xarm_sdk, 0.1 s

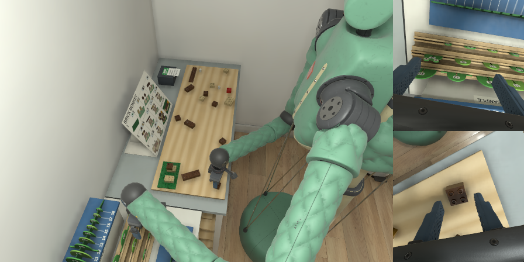R 441 140 824, 0 0 -100, 15 99 0, 48. L 670 496 1029, 0 0 -100, 0 100 0, 110. Base. Camera 358 891 2112, 16 -62 -77, -97 -23 -1
right.set_servo_cartesian([441.2, 140.0, 824.0, 180.0, -0.1, 171.1])
right.set_gripper_position(368)
left.set_servo_cartesian([669.8, 495.8, 1028.7, -179.9, -0.1, 180.0])
left.set_gripper_position(850)
base.move(0.0, 0.0, 0.0)

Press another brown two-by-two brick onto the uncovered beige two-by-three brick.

right.set_servo_cartesian([441.8, 139.3, 818.8, 180.0, -0.1, 170.9])
left.set_servo_cartesian([671.0, 495.5, 1027.9, -179.9, -0.2, 179.9])
base.move(0.0, 0.2, 0.0)
